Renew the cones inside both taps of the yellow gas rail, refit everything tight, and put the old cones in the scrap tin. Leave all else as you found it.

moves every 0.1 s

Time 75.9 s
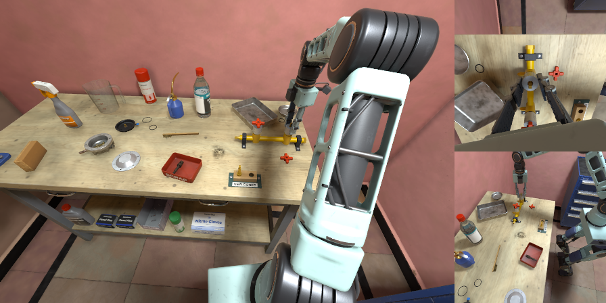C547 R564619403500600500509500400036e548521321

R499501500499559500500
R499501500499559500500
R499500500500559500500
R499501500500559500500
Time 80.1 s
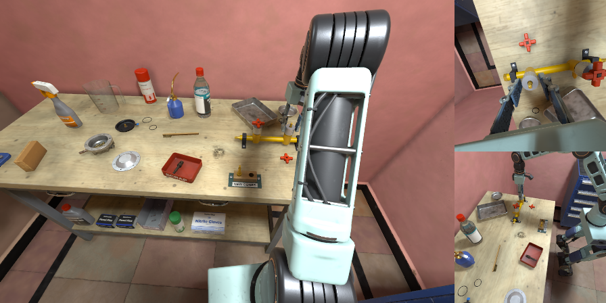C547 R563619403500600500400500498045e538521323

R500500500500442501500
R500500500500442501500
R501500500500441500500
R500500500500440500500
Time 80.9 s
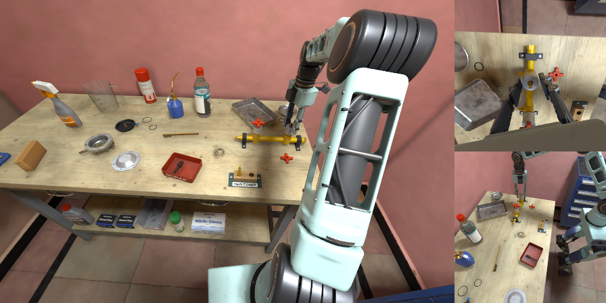C547 R563619403500600500524500403045e549521321

R500501500500445501460
R500500499500465501460
R500500500500485500460
R500500500500496500461
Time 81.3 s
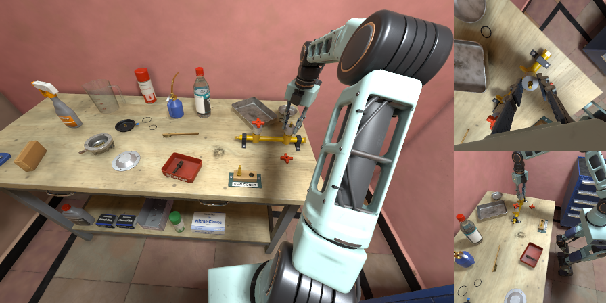C547 R563619403500600500579500438036e553522320

R500500500500500500500
hold
hold
hold
hold
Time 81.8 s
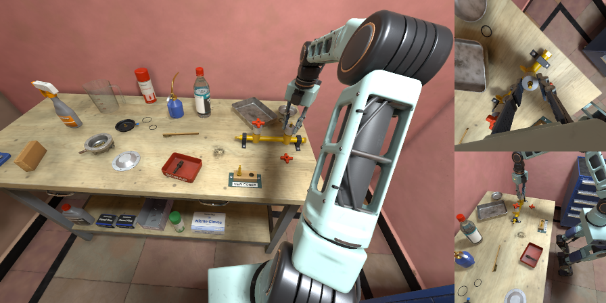C547 R564619403500600500579500438036e553522320

R500500500500525500500
R500500500500550500500
R500500500500558500500
R500500500500559499500
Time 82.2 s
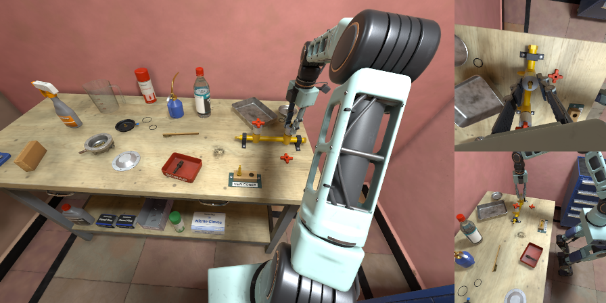C547 R564619403500600500531500405036e549521321

R500500500500559499500
R500500500500558500500
R500500500500559500500
R500500500500559500500
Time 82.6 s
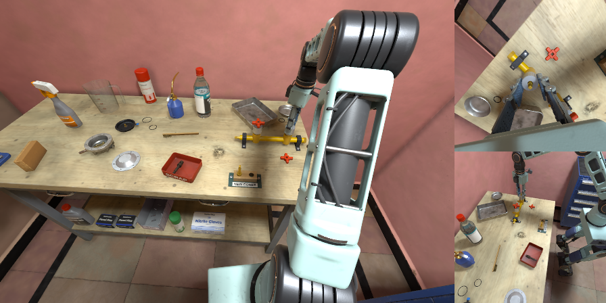C547 R563619403500600500436500423036e544521322

R500500500500559500500
R500500500499559500500
R500500500499559500500e483503506
R500500500499559500500
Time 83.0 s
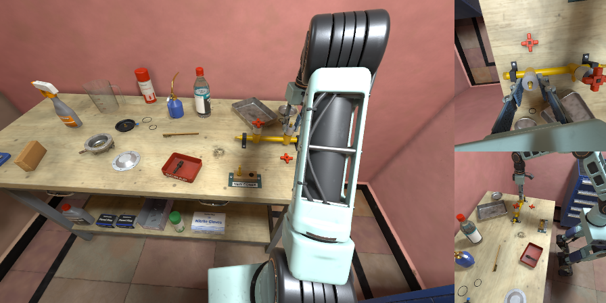C547 R564619403500600500400500502036e537521324

R500500500500560500500
R500500500500559500500
R500500500500558500500
R500500500500558500500
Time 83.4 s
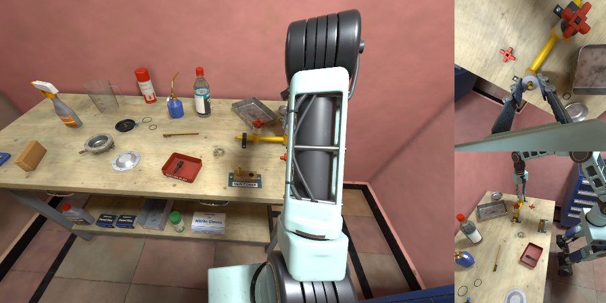C547 R563620403500600500439500579036e532523325

R500500500500560500500
R500500500500559500500
R500500500500559500500
R500500500499558500500
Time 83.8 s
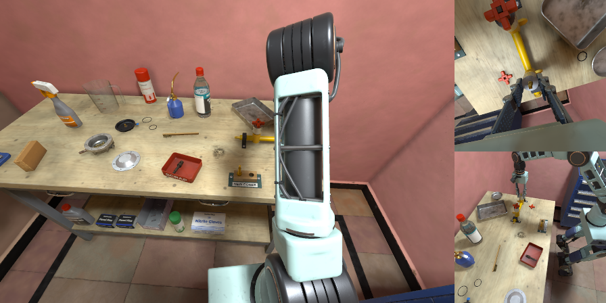C547 R564620403499600500524500597036e526524327

R500500500499558500500
R500500500500559499500
R500500500499560499500
R500500500499555500510
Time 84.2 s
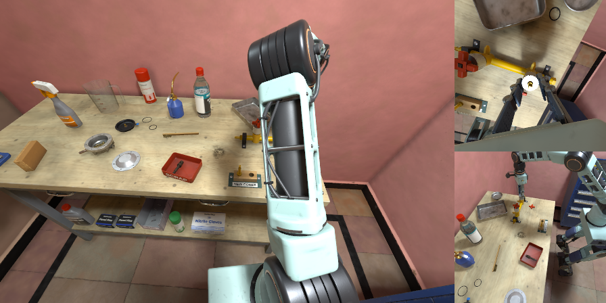C547 R563620403500600500591500542036e521527330

R500500500500536500509
R500500500500514500500
R500500500500504500500
hold
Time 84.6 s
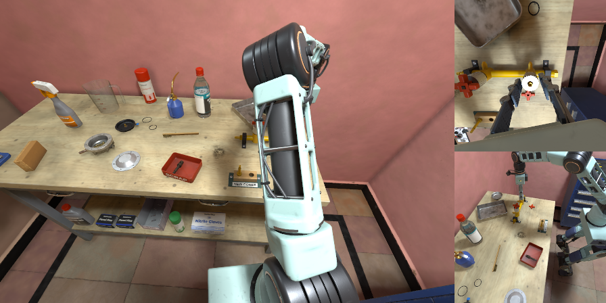C547 R563620403500600500598500520045e519529331

hold
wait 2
R500500500500477500500
R500500500500455500500e507495497
R501500500500448500500
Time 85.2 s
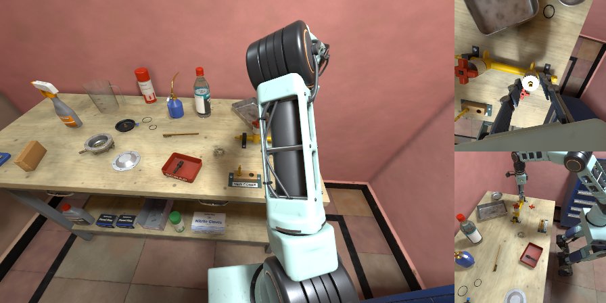C547 R563620403500600500586500551045e520528330

R500500500500447500500
R500500500500446500500
R500500500500447500500
R500500500500447500500
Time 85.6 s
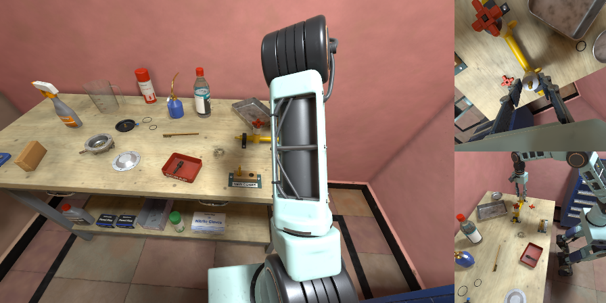C547 R563620403500600500522500598045e525525328

R500499500500447500500
R500500499500447500500
R500500500500447501500
R500500500500447501500
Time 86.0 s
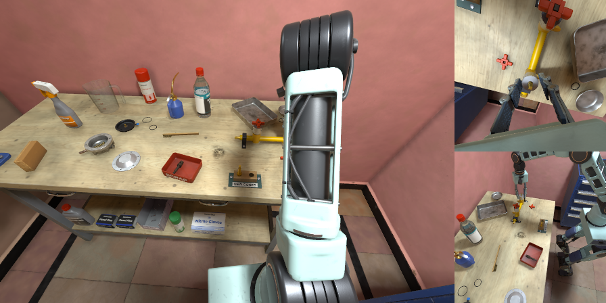C547 R563620403500600500445500583045e531523326

R501500500500448500500
R500500500500448500500
R500500500500448500500
R500500500500448500500
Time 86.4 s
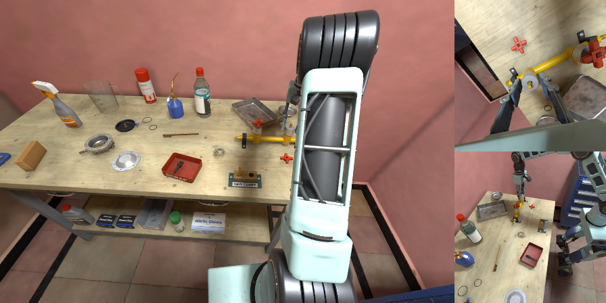C547 R563620403500600500402500518045e536522324

R500500500500451500460
R500500500500467500460
R500500500500486501460
R500500500500497501463
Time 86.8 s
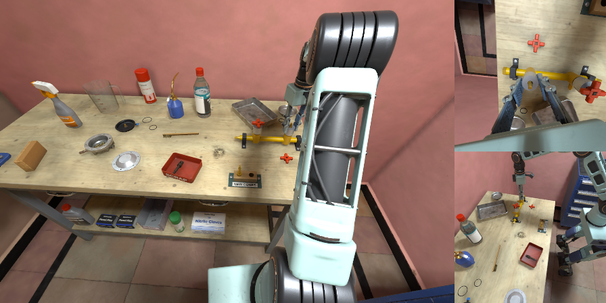C547 R564620403500600500405500469036e540521323

R500500500500500500500
hold
hold
hold
hold
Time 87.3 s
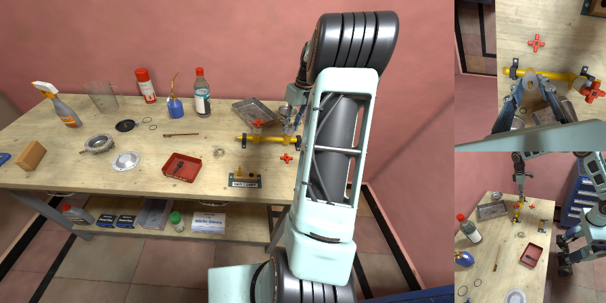C547 R563620403500600500405500469036e540521323

R500500500500522500500
R500500500500545500500
R500500500500553500500e485503504
R500500500500553500500
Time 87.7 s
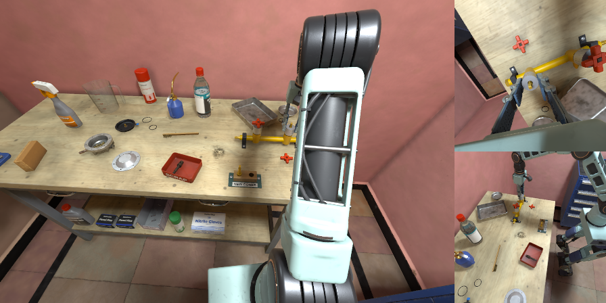C547 R564620403500600500405500531036e536522324

R500500500500553500500
R500500500500553500500
R500500500500553500500
R500500500500553500500
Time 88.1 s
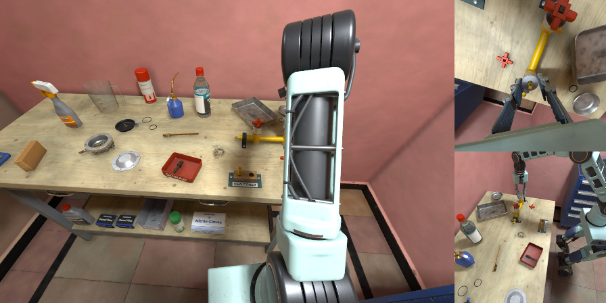C547 R564620403500600500456500590036e531523326

R500500500499553500500
R500500500499551500500
R500500500500489500500
hold
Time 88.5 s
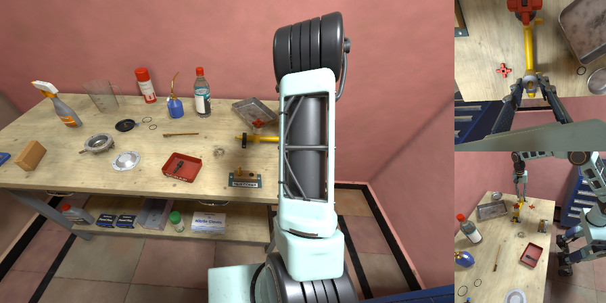C547 R564620403500600500476500597036e528524327

hold
hold
hold
R500500500500520500500
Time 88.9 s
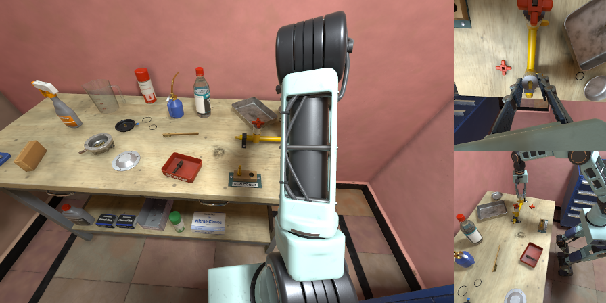C547 R564620403500600500475500597036e529524327

R499500500500539500500
R499500500500541500500
R499500500500534500500
R501500500500520500500
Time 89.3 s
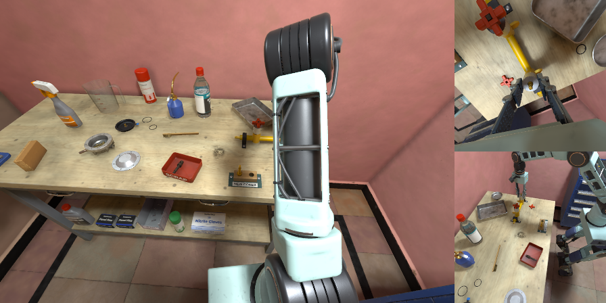C547 R563620403499600500531500595037e526525327

hold
R501500500500503500500
hold
hold
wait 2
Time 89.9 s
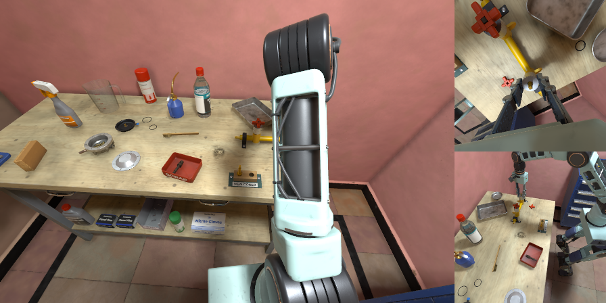C547 R563620403499600500534500594036e525525328

R501500500500501500512
hold
hold
hold
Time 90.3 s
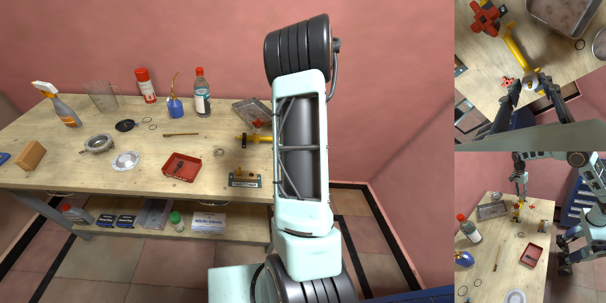C547 R564620403499600500534500594049e525525328

R499495500500494500500
R499486500500482500500
R500477499500471499500
R500470499500463499500
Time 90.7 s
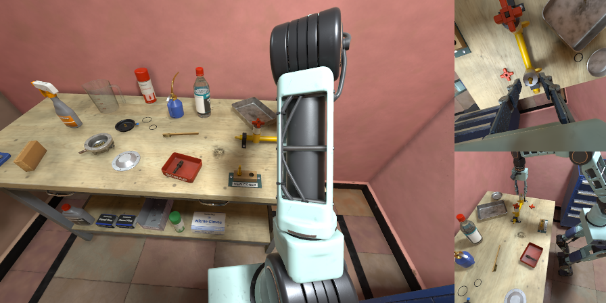C547 R563612403500600500502500600048e527523326

R499473493500459500500
R497484481500458501500
R495497469500457500518
R494510459500458500500
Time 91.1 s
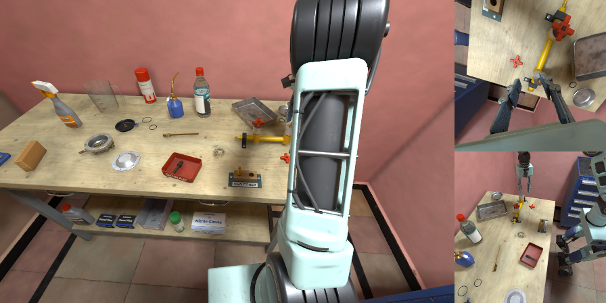C547 R562607393500600501442499581053e530515316

R493523459500457500500
R495534468500458500500
R496540480499458500500
R498540490499457500500
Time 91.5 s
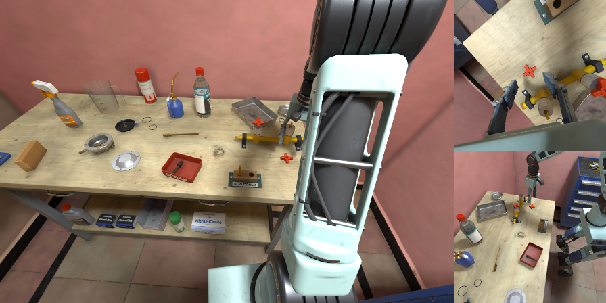C547 R560622380500600501404500529066e532510308

R500532497500467500500
R500521500500484500500
R500511500500495500500
R500505500
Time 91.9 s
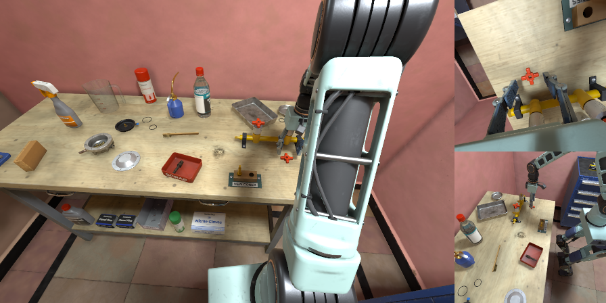C547 R560631380500600500400500506067e534512311

hold
hold
hold
R500505501
R501511501
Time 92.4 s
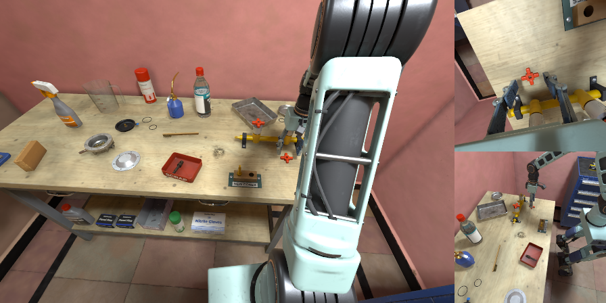C547 R560632380500600501400500506066e534512312

R501516501
R500517501
R500513500e497505508
R500509500e497504505
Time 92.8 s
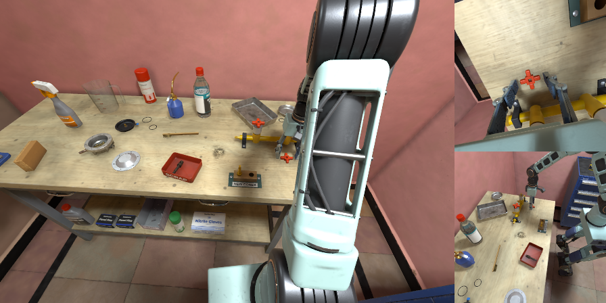C547 R560638381500600500400499506066e534515316

R500504500
hold
hold
R500500500500500500460
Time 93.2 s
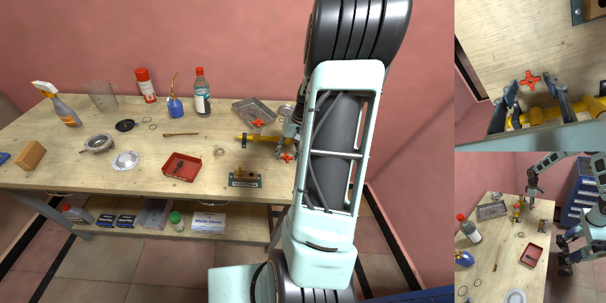C547 R560639381500600501400500506066e534515316

R500501500500500500460
R500501500500500500460
R500500500500500500460
R500500500500500500460
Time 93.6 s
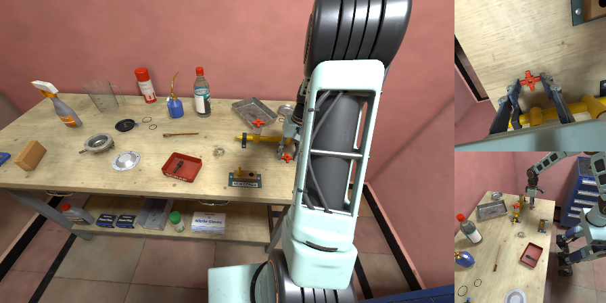C547 R560639381500600501400500506051e534515316

R500500500500500500490
R500500500500500500490
R500500500500500500490
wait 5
R500489500
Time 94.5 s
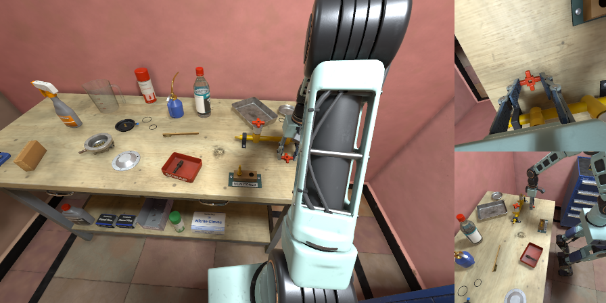C547 R560639380500600500400500506051e534515316

R500477500
R500463500
R500454501
R501450507
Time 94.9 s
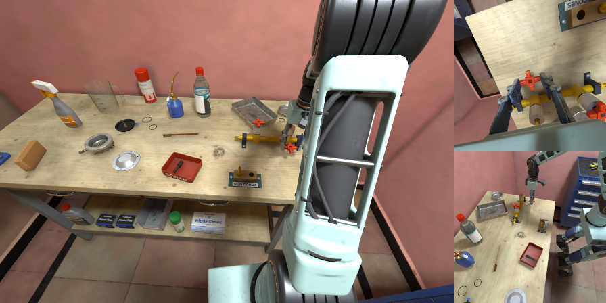C547 R560624381500600501400500506051e533510309

R502452516
R505460530
R506471539
R506485541
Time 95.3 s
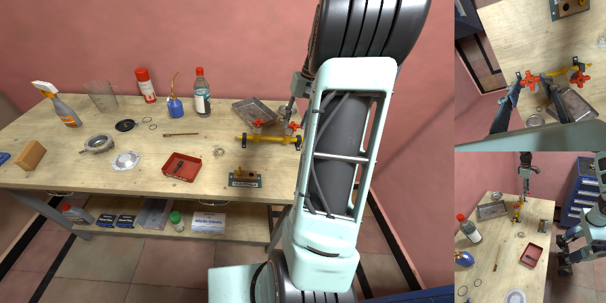C547 R562605394500600500400500506051e534512312

R505495536
R504505523
R502510510
R500508503
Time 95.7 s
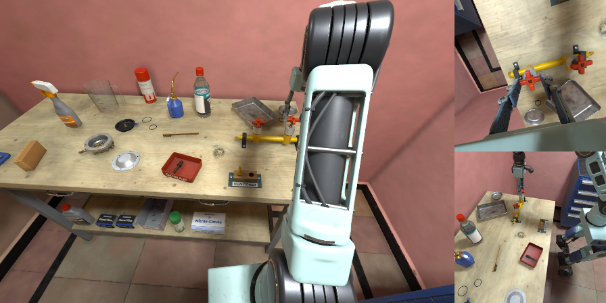C547 R563607403500600500400499507051e536519321

R500503501
hold
hold
R500503500
R500505500
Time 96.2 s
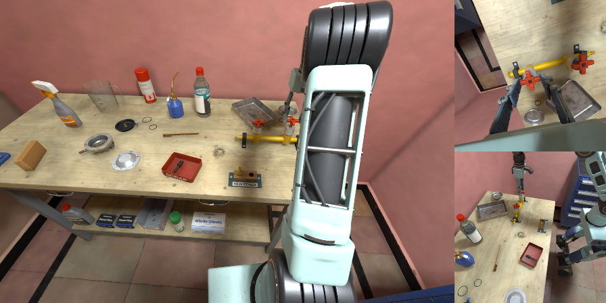C547 R564608403500600501400500506051e536519321

R500506500
R500507500
R500508500
R500510500
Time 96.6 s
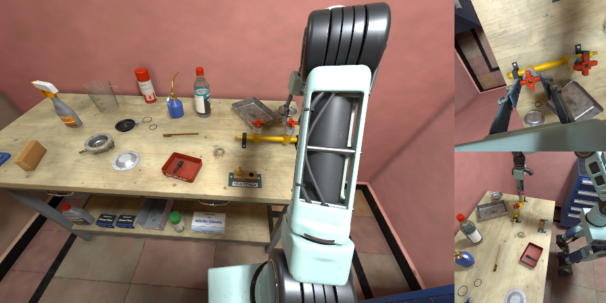C547 R564611403500600501400500506051e536520322

R500512500
R500513500
R500513500
R500516500499500500500
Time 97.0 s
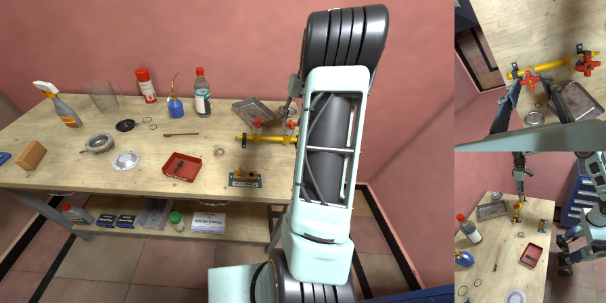C546 R564613404500600501400500506051e536520323

R500517500
hold
hold
R500512500
R500508500
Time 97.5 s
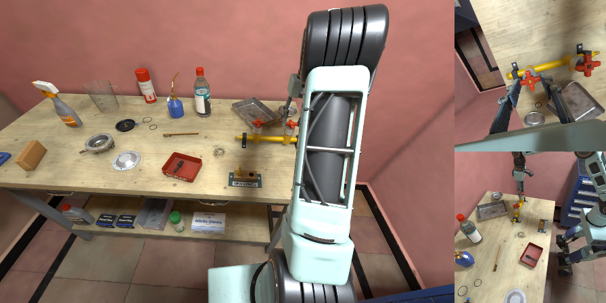C547 R564612404500600501400500506051e536520323

R500504500
R500501500499500500515
hold
R500500500
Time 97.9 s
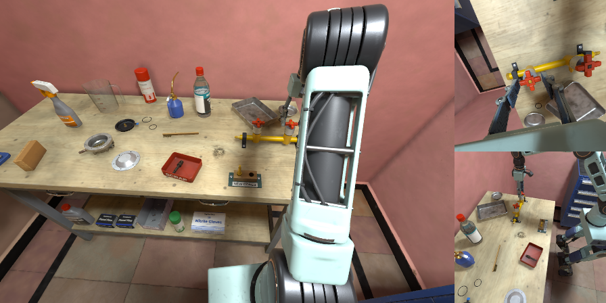C547 R563613403500600500400500506063e536520322

hold
hold
hold
R500492500
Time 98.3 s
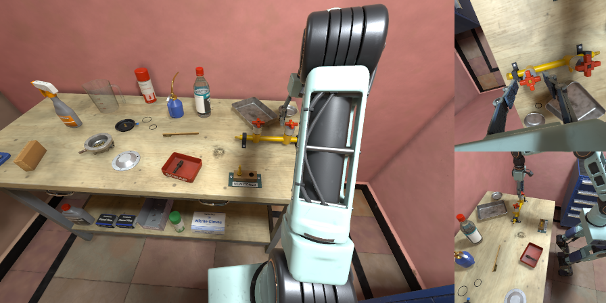C547 R563612403500600500400500506066e536520322

R499483500
R494479500
R485481501
R470487502
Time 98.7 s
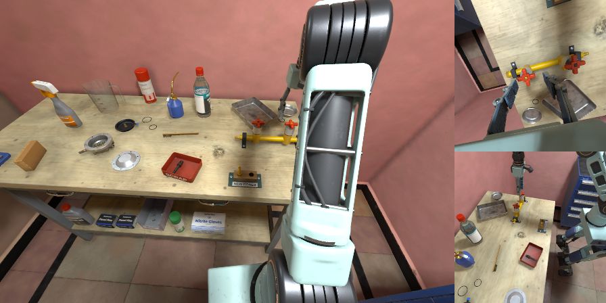C547 R559604403500600500400500507066e534518320

R457492503
R452497503
R452500503
R457502503
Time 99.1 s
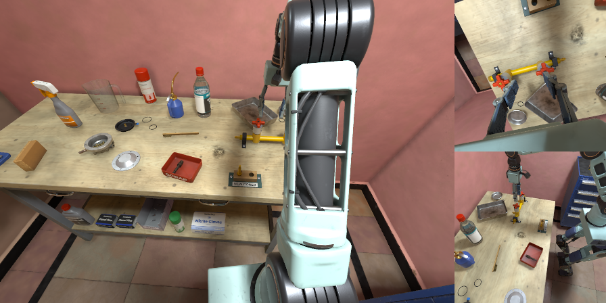C547 R541602404500600500400500506066e527517319

R465504502
R478508501
R490510501
R497507501
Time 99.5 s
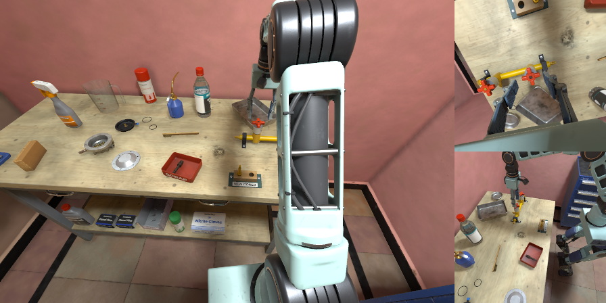C547 R530606405500600500400500506066e523517319

hold
hold
hold
R499507500
R498514500
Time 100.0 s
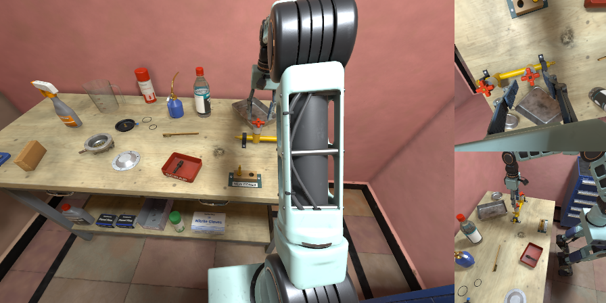C547 R530607405500600500400500506066e523518320

R498515500
R500511500
R500506499
hold
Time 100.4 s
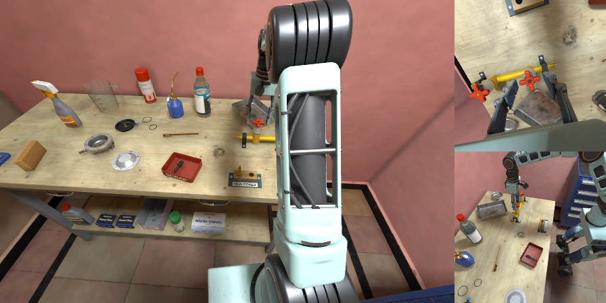C547 R529612405500600500400500506066e523518320

hold
R500500500500500500460
R500500500500500500460
R500500501500500500460
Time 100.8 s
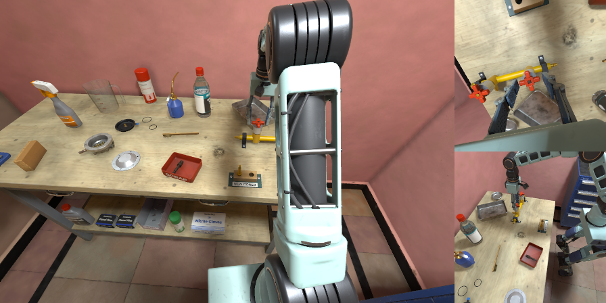C547 R529612405500600500400500506056e523518320

R500500501500500500460
R500500500500500500490
R500500500500500500490
R500500500500500500490
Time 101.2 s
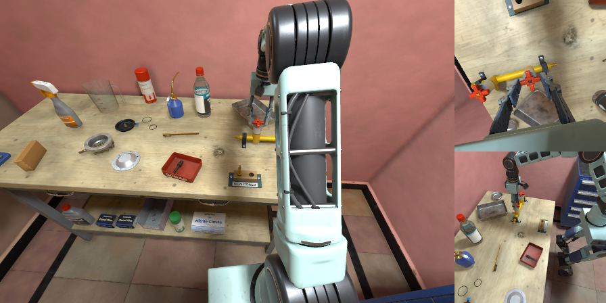C547 R529612405500600500400500506051e523519321

hold
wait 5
R500493500
R500486500
R500481498
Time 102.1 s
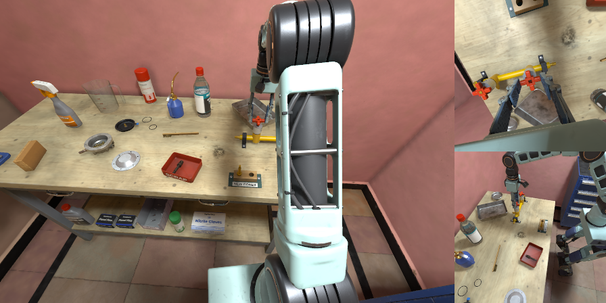C547 R529609405500600500400500506051e523518320

R500481494
R500489481
R500501468
R500514460
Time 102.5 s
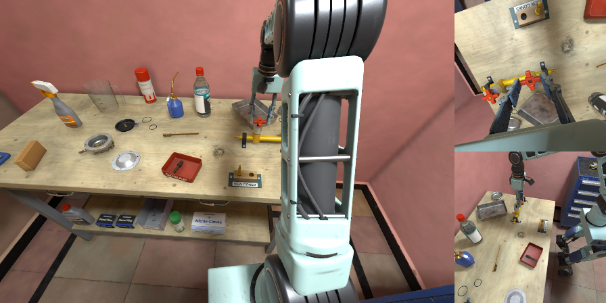C547 R529606395500600501400500506051e523512312

R500525459
R500537468
R500545479
R500546490e494507513
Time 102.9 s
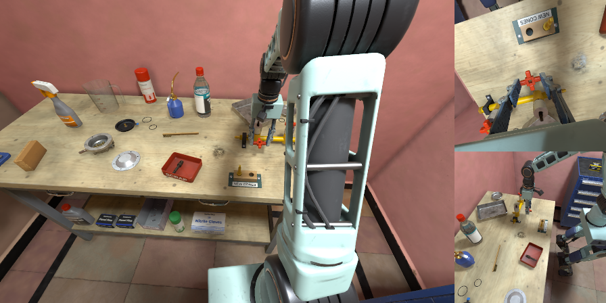C547 R529623383500600500400500506051e523509306

R500541497
R499533500
R501525501
R501518500
